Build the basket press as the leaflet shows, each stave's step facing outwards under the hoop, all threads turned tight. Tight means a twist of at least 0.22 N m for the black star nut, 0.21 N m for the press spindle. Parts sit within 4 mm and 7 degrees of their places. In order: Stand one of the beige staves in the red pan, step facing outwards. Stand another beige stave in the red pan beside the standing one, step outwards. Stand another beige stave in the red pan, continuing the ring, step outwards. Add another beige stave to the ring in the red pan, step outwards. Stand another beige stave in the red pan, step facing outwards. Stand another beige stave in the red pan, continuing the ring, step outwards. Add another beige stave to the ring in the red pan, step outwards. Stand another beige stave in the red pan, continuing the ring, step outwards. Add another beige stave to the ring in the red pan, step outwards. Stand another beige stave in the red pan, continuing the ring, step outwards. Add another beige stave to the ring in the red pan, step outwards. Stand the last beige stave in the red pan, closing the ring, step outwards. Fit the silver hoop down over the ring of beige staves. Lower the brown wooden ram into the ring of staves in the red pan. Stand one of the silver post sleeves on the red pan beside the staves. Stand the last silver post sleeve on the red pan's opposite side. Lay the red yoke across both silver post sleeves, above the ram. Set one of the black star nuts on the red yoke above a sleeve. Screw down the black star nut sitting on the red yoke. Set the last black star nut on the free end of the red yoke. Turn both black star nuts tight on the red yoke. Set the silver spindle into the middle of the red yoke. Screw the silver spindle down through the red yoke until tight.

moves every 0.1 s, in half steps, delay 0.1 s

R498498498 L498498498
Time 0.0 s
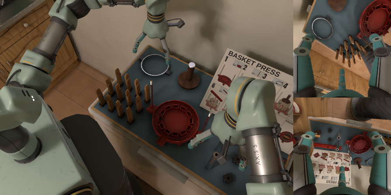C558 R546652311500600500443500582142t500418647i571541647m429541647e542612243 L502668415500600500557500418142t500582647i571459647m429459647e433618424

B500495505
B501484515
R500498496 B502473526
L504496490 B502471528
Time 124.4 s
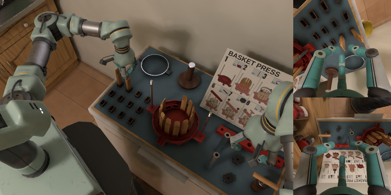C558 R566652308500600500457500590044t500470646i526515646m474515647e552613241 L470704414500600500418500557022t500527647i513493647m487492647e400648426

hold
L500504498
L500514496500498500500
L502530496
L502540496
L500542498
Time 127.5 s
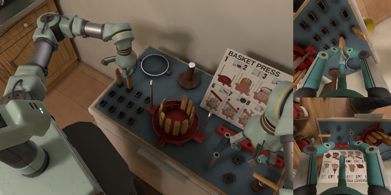C558 R565652308500600500457500590044t500470646i526515646m474515647e552613241 L472704413500600500426500568005t500513647i507495647m492495648e402649426

L571440479502638500500
L581450477502646500500
L587458477502650500500
L589464475500650500500
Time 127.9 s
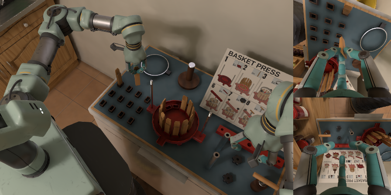C558 R566652308500600500457500590044t500470646i526515646m474515647e552613241 L485694410500600500498500600005t500513647i507495647m492495648e416638424

L589466473500652500500
L589468469500652498500
L587468465500652498500
L582470457500652498500
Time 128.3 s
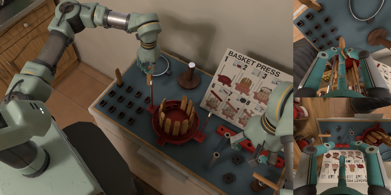C558 R566652308500600500457500590044t500470646i526515646m474515647e552613241 L497690406500600500563500578005t500513647i507495647m492495648e426633421

L576470449502652498500
L570470439502652500500
L557470428502652500500
L545474418500652500500
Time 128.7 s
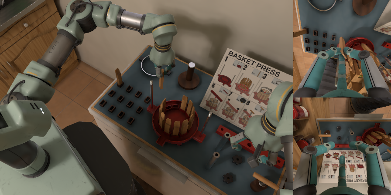C558 R566652307500600500457500590044t500470646i526515646m474515647e552613241 L510686398500600500600500509005t500513647i507495647m492495648e439626415

L533482411500652500500
L523496409500648500500
L517522419500632498500
L512548436500610500500
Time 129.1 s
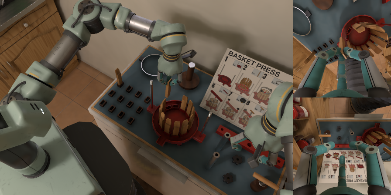C558 R566652307500600500457500590044t500470646i526515646m474515647e552613241 L516684383500600501570501428005t500513647i507495647m492495648e449621407

L506560458498574500500
L501554478
L498536492
hold
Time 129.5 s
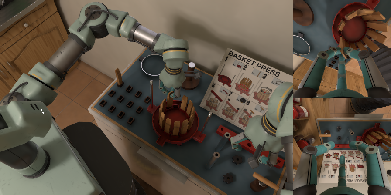C558 R566652307500600500457500590044t500470646i526515646m474515647e552613241 L517692378500600500544500410005t500513647i507495647m492495648e452625406

hold
hold
hold
hold
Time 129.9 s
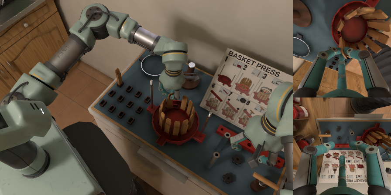C558 R566652307500600500457500590044t500470646i526515646m474515647e552613241 L517694378500600500543500410005t500513647i507495647m492495648e452626406

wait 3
L496498502
hold
hold
L494500502
L492502504
L492506506
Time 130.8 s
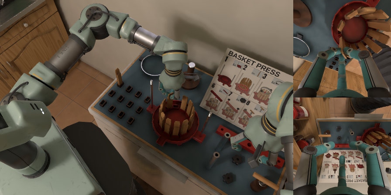C558 R566652307500600500457500590044t500470646i526515646m474515647e552613241 L517694379500600500543500410005t500513647i507495647m492495648e452626407

L492508508
L492510506
L494512504
L496512502
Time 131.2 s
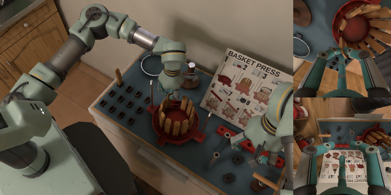C558 R566652307500600500457500590044t500470646i526515646m474515647e552613241 L516696380500600500543500410005t500513647i507495647m492495648e452627407

L496514502
L496514502
L496514502
L496514502
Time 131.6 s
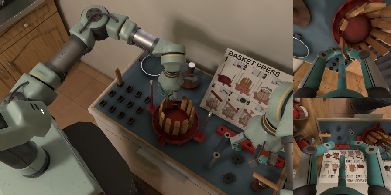C558 R566652307500600500457500590044t500470646i526515646m474515647e552613241 L516699380500600500543500410005t500513647i507495647m492495648e452629408

L498512502
L498510502
hold
hold
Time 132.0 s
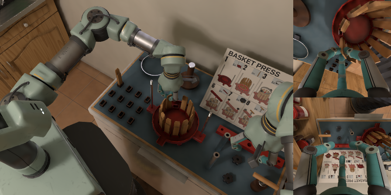C558 R566652307500600500457500590044t500470646i526515646m474515647e552613241 L516701380500600500543500410005t500513647i507495647m492495648e452630408

hold
L496498500
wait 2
Lt500505499i504498500m496498500
hold
Lt500505499
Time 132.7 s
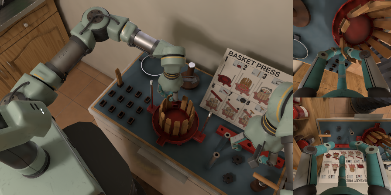C558 R566652307500600500457500590044t500470646i526515646m474515647e552613241 L516701380500600500543500410008t500515647i508494647m491494647e452630408

Lt500506499i504497500m496498500
Lt500507500i503498500m498499500
Lt500508501i502499500
Lm499500500
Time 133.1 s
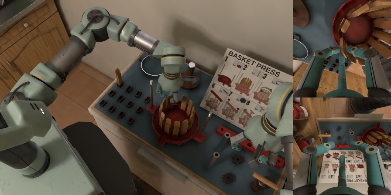C558 R566652307500600500457500590044t500470646i526515646m474515647e552613241 L516701380500600500543500410020t500524646i513492647m488492648e452630408

Lt500502500m499500499
hold
hold
Li500500499
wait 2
L496484500
L496468500
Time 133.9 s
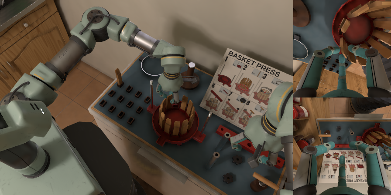C558 R566652307500600500457500590044t500470646i526515646m474515647e552613241 L516701380500600500543500410022t500526646i513492646m487492647e452630408

L494444508
L491426522500496500500
L482424559500488500500
L468436595500480500500
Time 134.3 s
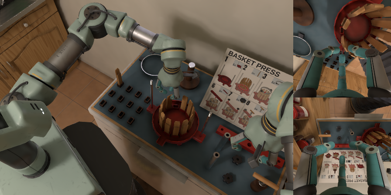C558 R566652307500600500457500590044t500470646i526515646m474515647e552613241 L516693382500600500544500410022t500526646i513492646m487492647e451626408

L440462620500472500500
L413488627500468500500
L382510616500466500500
L362526601500466500500e368528559
